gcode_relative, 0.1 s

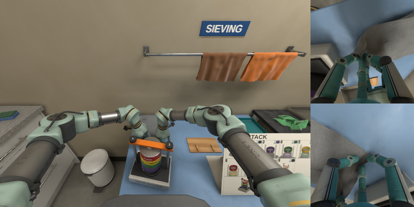R 566 -44 814, -2 0 -100, -99 -16 2, 23, tips 0 -19 145, 18 10 145, -17 10 146. L 559 66 856, 5 -26 -96, 96 28 -2, 0, tips 0 10 146, 5 -4 145, -5 -3 144. Base. Head 0 36. Camera 113 1 1468, 81 0 -59, 0 -100 0

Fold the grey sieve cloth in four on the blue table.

T1 G91 G1 X0.0 Y0.0 Z0.0 A0.0 B0.0 C0.0 S1.6
T1 M100 (thumb) 0.0 6.3 -2.6
T1 M100 (index) -7.4 -4.7 -4.6
T1 M100 (middle) 7.5 -3.7 -4.6
